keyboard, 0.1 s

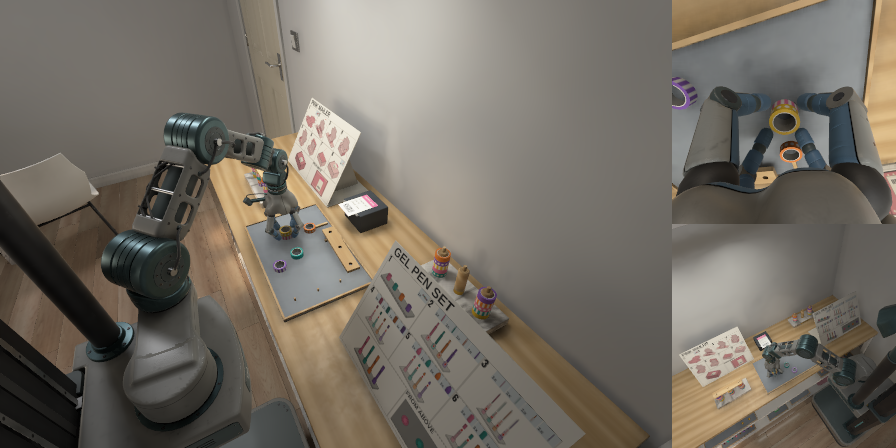R -207 720 856, 0 100 0, 55 0 83, 54, tips 0 -36 157, 37 0 157, 0 36 157, -36 0 157. Base. Camera 757, -3 64 77, 100 5 0

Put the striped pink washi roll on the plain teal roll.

> f3 x2 thumb 0 3 0 index -3 0 0 middle 0 -3 0 ring 3 0 0
